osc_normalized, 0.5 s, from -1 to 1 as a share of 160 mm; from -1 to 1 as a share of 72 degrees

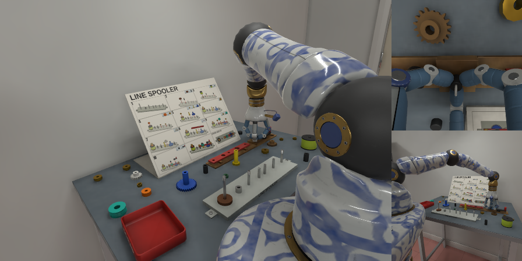R 295 -567 816, 0 -1 -100, 81 58 0, 9, tips 0 -13 132, 11 6 132, -10 6 132. Base. Camera 131 288 1185, 43 -83 -35, -90 -43 -8

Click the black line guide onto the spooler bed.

[-0.014, 0.249, 0.310, 0.000, 0.000, 0.000, 1.00, 0.000, 0.000, 0.000, 0.000, 0.000, 0.000, 0.000, 0.000, 0.000, 0.000, 0.000, 0.000]
